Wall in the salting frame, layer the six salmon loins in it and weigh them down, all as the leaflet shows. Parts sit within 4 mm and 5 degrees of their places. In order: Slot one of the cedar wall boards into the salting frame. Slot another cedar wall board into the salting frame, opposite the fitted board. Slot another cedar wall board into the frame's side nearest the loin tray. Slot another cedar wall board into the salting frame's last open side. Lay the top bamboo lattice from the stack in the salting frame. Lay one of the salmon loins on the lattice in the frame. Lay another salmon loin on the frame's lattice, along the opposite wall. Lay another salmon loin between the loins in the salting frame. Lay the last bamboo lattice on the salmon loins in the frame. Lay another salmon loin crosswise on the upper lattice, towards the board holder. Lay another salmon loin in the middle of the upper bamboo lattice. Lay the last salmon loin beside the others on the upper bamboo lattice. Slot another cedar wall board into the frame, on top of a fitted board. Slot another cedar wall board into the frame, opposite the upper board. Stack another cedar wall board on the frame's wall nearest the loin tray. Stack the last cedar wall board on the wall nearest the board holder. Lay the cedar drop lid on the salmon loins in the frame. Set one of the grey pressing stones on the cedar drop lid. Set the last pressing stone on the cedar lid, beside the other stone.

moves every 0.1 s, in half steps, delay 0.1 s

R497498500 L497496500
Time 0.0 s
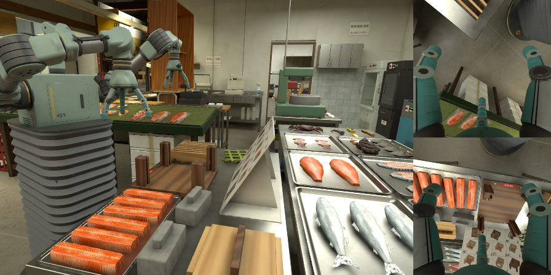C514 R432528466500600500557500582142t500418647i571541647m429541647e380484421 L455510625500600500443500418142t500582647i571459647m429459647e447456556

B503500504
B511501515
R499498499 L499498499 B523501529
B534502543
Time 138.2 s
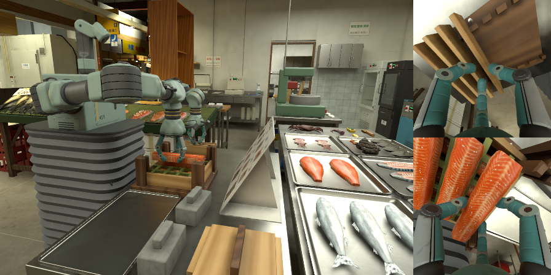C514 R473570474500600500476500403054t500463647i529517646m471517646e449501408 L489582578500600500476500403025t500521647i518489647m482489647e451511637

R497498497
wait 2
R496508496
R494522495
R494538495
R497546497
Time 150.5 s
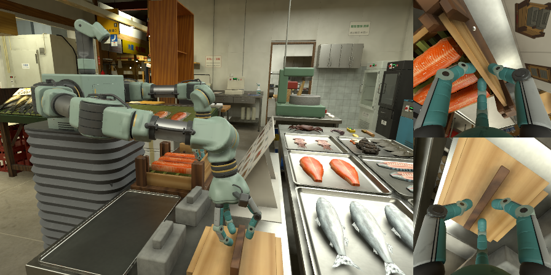C514 R522586380520597490405522522040t500472647i524514647m476514647e440519395 L502574485504600499597495476025t500521647i518490647m483490646e489512556

L497478503
L497460506500504500500
L491446522500516500500
L486448542501530501500
L478460569501540501500
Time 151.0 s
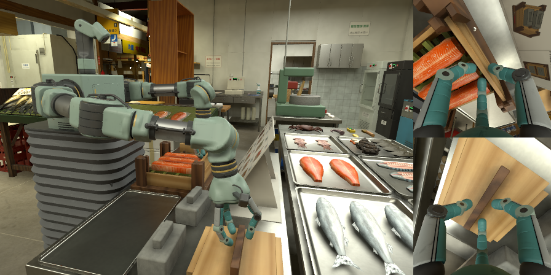C514 R522586380520597490405522522040t500472647i524514647m476514647e440519395 L502569486504600499596496474025t500521647i518490647m483490646e489509557

L473474589501544501500
L468488606501546501500
L465496612501548501500
L464502616501548501500
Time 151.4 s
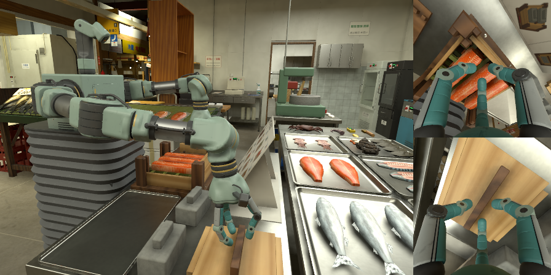C514 R522586380520597490405522522040t500472647i524514647m476514647e440519395 L498564499504600499588496452025t500521647i518490647m483490646e489504570

L464506619501548501500
L466508623504548501500
L469508623504548501500
L473508624503546503500
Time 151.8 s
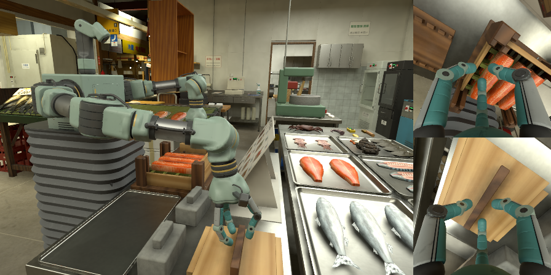C514 R522586380520597490405522522040t500472647i524514647m476514647e440519395 L493565518503600499571497430025t500521647i518490647m483490646e485503589

L477510623501546501500
L483510623501546501500
L487510624501548501500
L491510625501548501500
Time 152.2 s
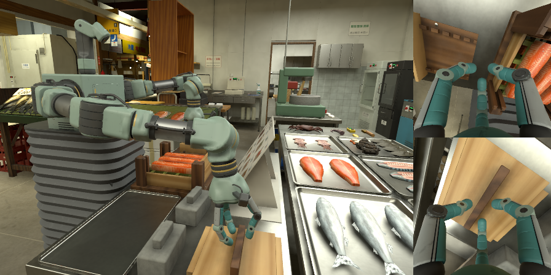C514 R522586380520597489405522522040t500472647i524514647m476514647e440519395 L489567538503600499550498413025t500521647i518490647m483490646e476503608

L494510625501548501500m499500500
L500510625501548501500
L505512622501548501500
L508516616501548501500
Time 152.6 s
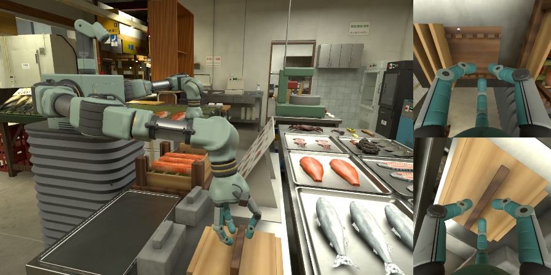C514 R522586380520597489405522522040t500472647i524514647m476514647e440519395 L488569559501600499524499403025t500521647i518490647m482490646e463504626

L506524609503548500500
L506534597503548500500
L504544585503546500500
L503550559501540501500
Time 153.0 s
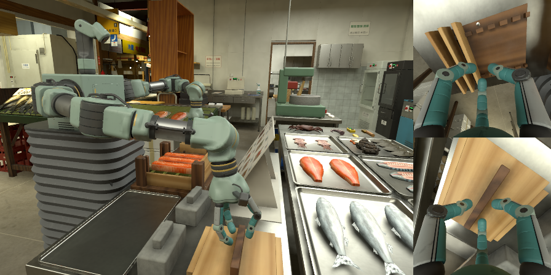C514 R522586380520597489405522522040t500472647i524514647m476514647e440519395 L490573578501600499497499400025t500521647i518490647m482490646e451507637

L500546535501530501500
L499530516500518500500
hold
hold
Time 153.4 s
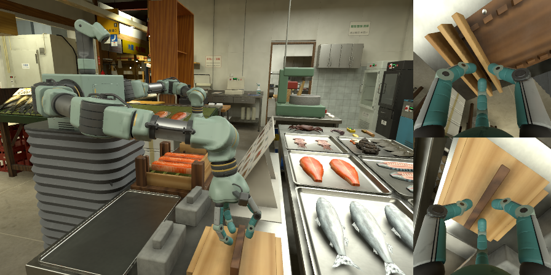C514 R522586380520597489405522522040t500472647i524514647m476514647e440519395 L491581586500600500478500403025t500521647i518490647m482490646e447510640

hold
L499498499
L499498499
L497506497
L497520494503502500500
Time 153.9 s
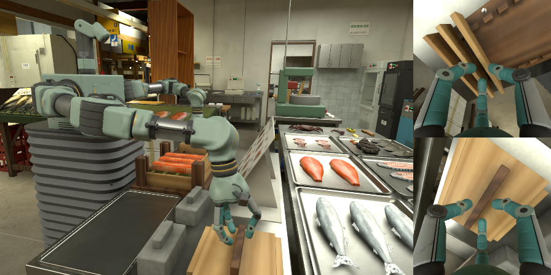C514 R522586380520597489405522522040t500472647i524514647m476514647e440519395 L491582586500600500477500403025t500521647i518490647m482490646e446511640

L498532493
L498538496
L499532499
hold
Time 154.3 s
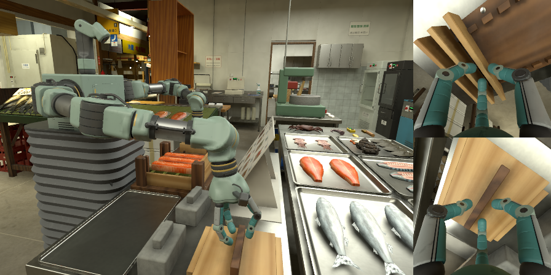C514 R522586380520597489405522522040t500472647i524514647m476514647e440519395 L491587585500600501476501403025t500521647i518490647m482490646e448512639

hold
hold
L497498497t500494500i495503500m504502500
hold
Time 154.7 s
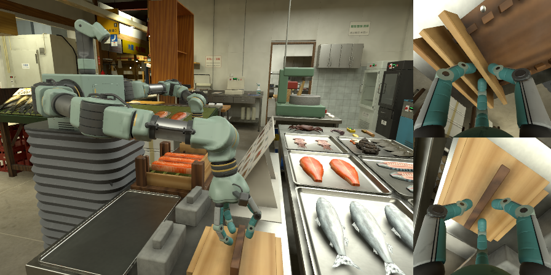C514 R522586380520597489405522522040t500472647i524514647m476514647e440519395 L491589585500600501476501403025t500520647i518490647m482490646e448513639

Lt500494500i495503500m504502500
Li495502499m504502500
Lt500500499m504502500
Lt500494497i493504496m505503497
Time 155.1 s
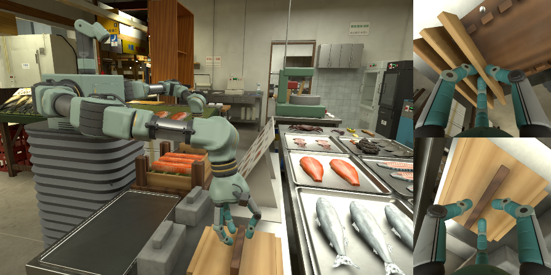C514 R522586380520597489405522522040t500472647i524514647m476514647e440519395 L491589585500600501476501403015t500515647i513492647m486492647e448513639

Lt500484492i484511490m515510490
Lt500476487i477515483m522514483
Lt500477487i481515485
Li486515488m514513489
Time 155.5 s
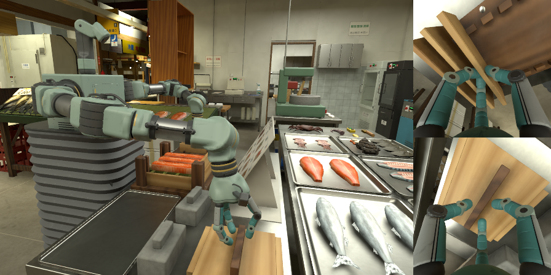C514 R522586380520597489405522522040t500472647i524514647m476514647e440519395 L491589585500600501476501403005t500514646i505493644m493493643e448513639

Lt500480489i488515489m512513490
Lt500481489i489515490m511513491
Li490515490m510513491
Lt500481490i490515491m509513492
Li491515491
hold
L499496499i492515492m508513493
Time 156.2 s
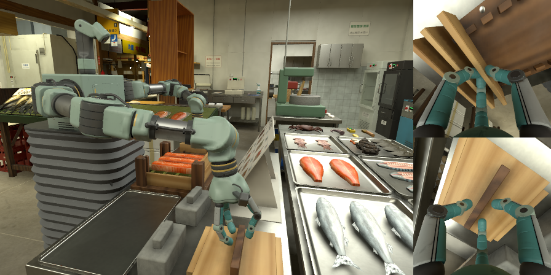C514 R522586380520597489405522522040t500472647i524514647m476514647e440519395 L491589585500600501476501403005t500514647i505494644m493494643e448513639

L497496497t500481489i493514492m507512493
Lt500482490i494514493m506512494
Li495514493m505512494
Li496514494m504512495
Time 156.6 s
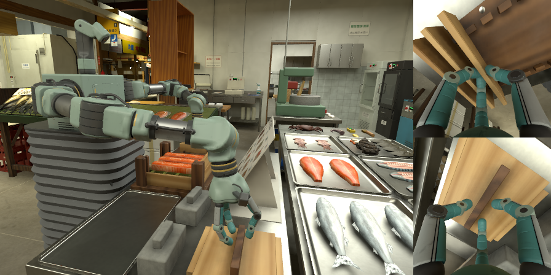C514 R522586380520597489405522522040t500472647i524514647m476514647e440519395 L491589585500600501476501403005t500514647i505494644m493494643e449513639

hold
Li497514494m503512495
L499494499i498514495
L499474499
L499448499m502512496
L499418499499496499500
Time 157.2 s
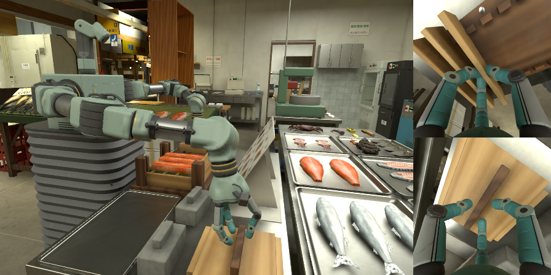C514 R522586380520597489405522522040t500472647i524514647m476514647e440519395 L491588585500600501476501403005t500515647i506494644m493494643e449513639

L496400499499492499500
L488394489500478500500
L481398477499466501500
L468412455499454501500e518468486
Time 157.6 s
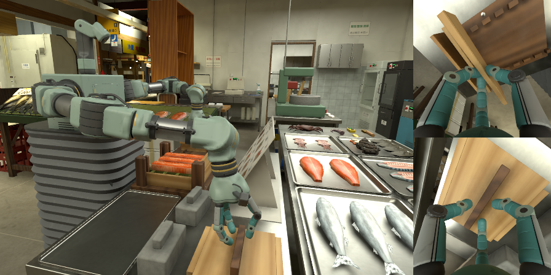C514 R522586380520597489405522522040t500472647i524514647m476514647e440519395 L490574584501600500480500402005t500515647i506494644m493494644e446509640

L456428438497450500500e525466479
L445444420499450501500t500481489i499513496m501512496
L436458409497450503500
L432466400497450503500
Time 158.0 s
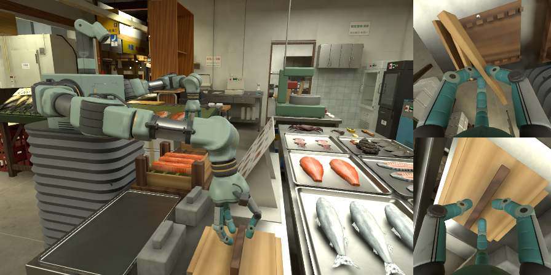C514 R522586380520597489405522522040t500472647i524514647m476514647e440519395 L484561576501600499507499400005t500515647i506494644m493494644e449504637

L433472395496448502500
L436476390496448502500
L440478388496448504500t500480488i498514495m502513495
L442480385496448504500
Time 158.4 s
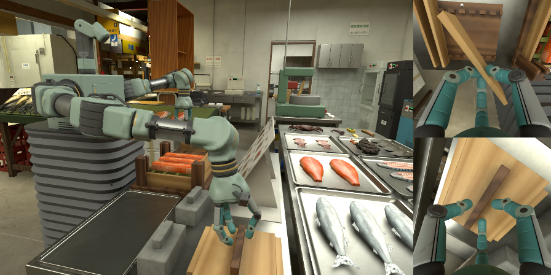C514 R522586380520597489405522522040t500472647i524514647m476514647e440519395 L475557561500600498532498405005t500515647i506494644m493495644e459500629

L447480383496448504500
L447482383496448504500t500479487i497515494m503513495e580482380
L448482382496450504500t500478487
L451484382496450504500t500477486i496516493m504514494
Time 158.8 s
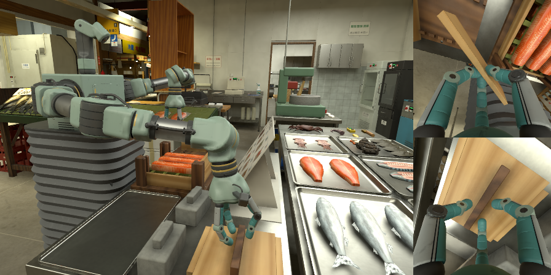C514 R522586380520597489405522522040t500472647i524514647m476514647e440519395 L465553539499600496561497421005t500515646i506495644m493495644e473497611

L451484382497448503500t500476486m505515494
L454486382497448503500
L454488385496448504500
L457494390496448504500m504515493
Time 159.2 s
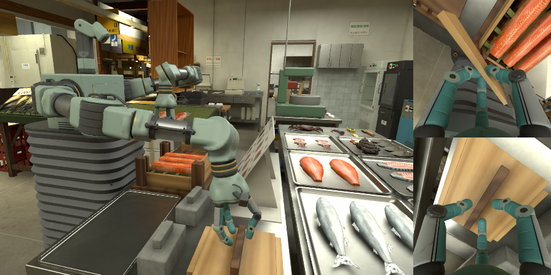C514 R522586380520597489405522522040t500472647i524514647m476514647e440519395 L457551520499600495581498441005t500515646i506495644m493495644e484494587

L460500398496450504500t500477486
L467510418497456503500i497515494m504514494
L475516442497464503500
L484514470497476503500
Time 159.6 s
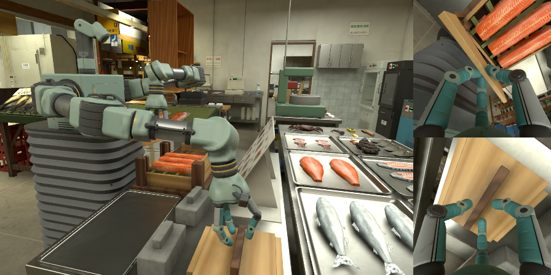C514 R522586380520597489405522522040t500472647i524514647m476514647e440519395 L451551502498600493594499466005t500515646i506495644m493495644e488496566

hold
hold
hold
L499498501
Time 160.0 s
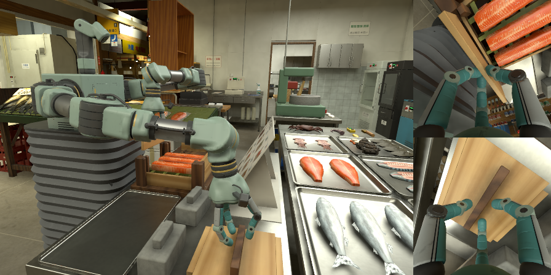C514 R522586380520597489405522522040t500472647i524514647m476514647e440519395 L449553498498600492597500477005t500515646i506495644m493495644e488498561

hold
L496502502498502496500
L494506503495502493500
L493512505494502492500
